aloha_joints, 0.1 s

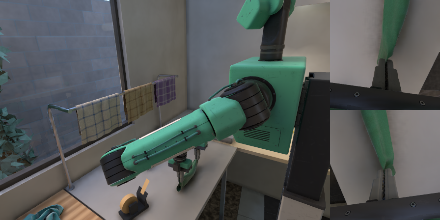R joints 44 32 -84 116 48 -90 -11, 379 -79 80, -2 0 -100, 100 6 -2, 2. L joints 61 39 -105 121 53 -75 3, 367 132 77, -1 0 -100, -100 -5 1, 2. Torso joints 793. Base. Camera -40 773 730, 56 -75 -34, -81 -58 -5
[1.068, 0.681, -1.836, 2.111, 0.923, -1.313, 0.050, 0.02, 0.775, 0.555, -1.470, 2.032, 0.838, -1.574, -0.185, 0.02, 0.793, 0.000, 0.000, 0.000]

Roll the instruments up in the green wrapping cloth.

[1.101, 0.674, -1.840, 2.088, 0.953, -1.302, 0.015, 0.00, 0.787, 0.548, -1.459, 2.011, 0.843, -1.578, -0.185, 0.00, 0.793, 0.000, 0.000, 0.000]
